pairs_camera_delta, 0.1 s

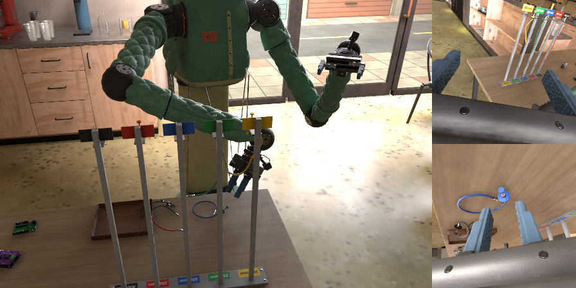R 59 164 1269, -46 89 2, 65 35 -67, 32. L 392 -227 1180, -41 50 -76, -91 -18 37, 110. Camera 815, -1 -88 -48

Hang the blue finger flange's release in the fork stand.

R: position x=-2 y=+4 z=+0 | L: position x=+0 y=+0 z=+0
